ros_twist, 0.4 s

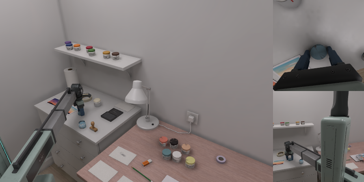R 205 870 14, 0 0 -100, 42 -91 0, 60. Camera 534 -598 973, 7 87 -48, 99 -11 -5

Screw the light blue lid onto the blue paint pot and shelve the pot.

twist: {linear: {x: 0.000, y: 0.000, z: 0.001}, angular: {x: 0.00, y: 0.00, z: 0.00}}
gripper: {position: 0.042}
